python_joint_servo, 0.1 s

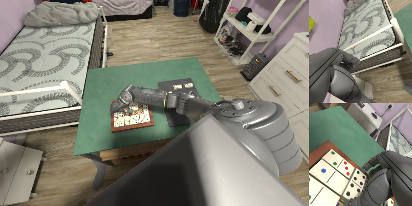R joints 35 24 -54 77 60 -52 -33, 517 -54 762, 0 -1 -100, 42 91 -1, 38, tips 13 5 105, 13 74 105, 6 38 53, -8 36 47, -18 35 43. L joints -55 89 75 126 80 -76 36, 434 365 1134, 0 0 -100, -100 0 0, 81, tips 13 10 103, 18 -89 104, 3 -90 105, -11 -90 102, -24 -88 86. Torso joints 760. Base. Head -35 57. Camera 111 -38 1417, 45 -31 -84, -57 -82 0
right.servo_j([0.610, 0.418, -0.945, 1.344, 1.050, -0.899, -0.580])
right.gripper.move(0.038)
right.move_thumb(0.013, 0.005, 0.105)
right.move_index(0.013, 0.074, 0.105)
right.move_middle(0.006, 0.038, 0.053)
right.move_ring(-0.008, 0.036, 0.047)
right.move_little(-0.018, 0.035, 0.043)
left.servo_j([-0.965, 1.551, 1.304, 2.192, 1.389, -1.321, 0.624])
left.gripper.move(0.081)
left.move_thumb(0.013, 0.010, 0.103)
left.move_index(0.018, -0.089, 0.104)
left.move_middle(0.003, -0.090, 0.105)
left.move_ring(-0.011, -0.090, 0.102)
left.move_little(-0.024, -0.088, 0.086)
torso.move(0.760)
base.move(0.000, 0.000, 0.000)
head.move(-0.605, 0.993)

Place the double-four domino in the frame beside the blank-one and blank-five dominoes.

right.servo_j([0.607, 0.415, -0.946, 1.339, 1.048, -0.894, -0.582])
right.gripper.move(0.040)
right.move_thumb(0.013, 0.004, 0.105)
right.move_index(0.013, 0.076, 0.105)
right.move_ring(-0.008, 0.035, 0.047)
